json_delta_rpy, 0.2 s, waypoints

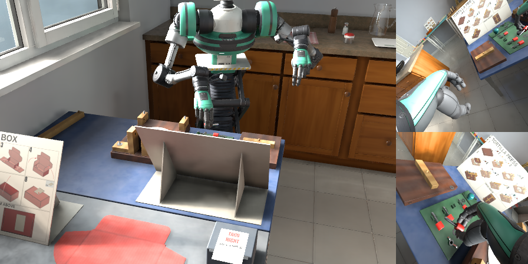R 564 -158 831, -1 1 -100, 100 7 -1, 14, tips 15 33 124, 24 62 125, 6 62 125, -10 43 56, -22 42 51. L 461 247 971, 1 0 -100, -98 21 -1, 40, tips 15 -19 124, 24 -74 125, 7 -74 125, -10 -41 66, -21 -39 60. Base. Camera 1994 -347 1542, -88 9 -46, 10 99 0

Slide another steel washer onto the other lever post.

{"right": {"position": {"x": 51.7, "y": 4.1, "z": 3.6}, "rotation": {"roll": -0.5, "pitch": -0.2, "yaw": -17.0}, "grip": 0.00, "thumb": {"thumb_x": 1.5, "thumb_y": 15.9, "thumb_z": -5.6}, "index": {"index_x": -1.0, "index_y": -7.3, "index_z": -2.2}, "middle": {"middle_x": -0.2, "middle_y": -8.5, "middle_z": -4.0}, "ring": {"ring_x": -0.2, "ring_y": -0.2, "ring_z": -0.1}, "little": {"little_x": 0.3, "little_y": 0.0, "little_z": -0.1}}, "left": {"position": {"x": -1.0, "y": 2.5, "z": -3.2}, "rotation": {"roll": -0.1, "pitch": 0.5, "yaw": -0.1}, "thumb": {"thumb_x": -0.1, "thumb_y": 0.0, "thumb_z": 0.0}, "middle": {"middle_x": 0.3, "middle_y": -0.3, "middle_z": -0.7}, "ring": {"ring_x": 0.0, "ring_y": 0.0, "ring_z": -0.8}, "little": {"little_x": 0.3, "little_y": 0.0, "little_z": 0.1}}, "base": {"forward": 0.1, "left": -0.1, "turn_left": 0.0}}
